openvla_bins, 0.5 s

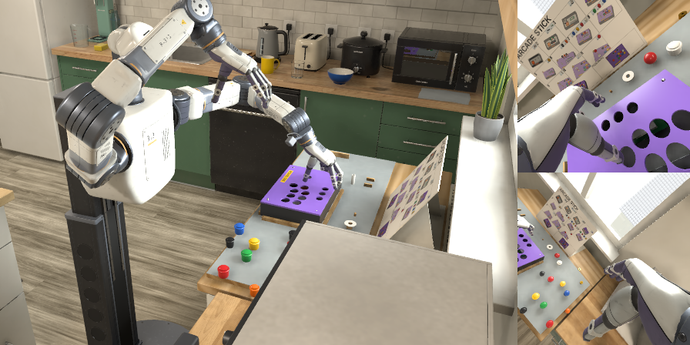R -43 -170 1174, -3 89 45, 100 5 -3, 96, tips 15 -12 123, 21 106 124, 4 106 125, -13 107 122, -28 104 102. L 208 31 1696, -2 88 47, -92 -19 33, 93, tips 15 7 125, 23 -101 126, 6 -101 126, -10 -40 64, -21 -39 59. Camera 897, 2 -89 -45

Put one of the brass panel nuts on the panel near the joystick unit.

128 128 128 128 128 128 255 128 128 128 128 128 128 128 128 128 128 128 128 128 128 128 126 141 80 127 145 137 152 128 113 128 128 142 128 129 145 128 128 128 129 128 128 128
